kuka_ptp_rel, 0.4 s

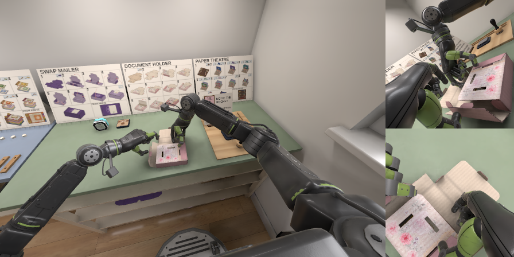R joints 65 17 -60 72 74 -88 38, 503 -21 826, -60 18 -78, 79 31 -53, 40, tips 15 9 115, 15 85 116, 6 44 74, -10 40 66, -21 39 59. L joints 30 43 -35 108 83 -40 -32, 492 84 861, 30 -46 -83, -41 73 -55, 40, tips 15 -10 115, 15 -85 116, 6 -44 74, -10 -40 66, -21 -39 60. Torso joints 343. Base. Head -12 44. Camera 101 -16 1315, 70 -15 -70, -21 -98 0

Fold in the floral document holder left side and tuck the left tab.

R: PTP_REL {A1 0.05, A2 0.01, A3 0.03, A4 0.05, A5 0.03, A6 -0.07, A7 0.05}
R: GRIP(47.1)
L: PTP_REL {A1 -15.34, A2 -9.62, A3 11.55, A4 14.59, A5 -47.05, A6 -8.47, A7 37.55}
L: GRIP(39.3)
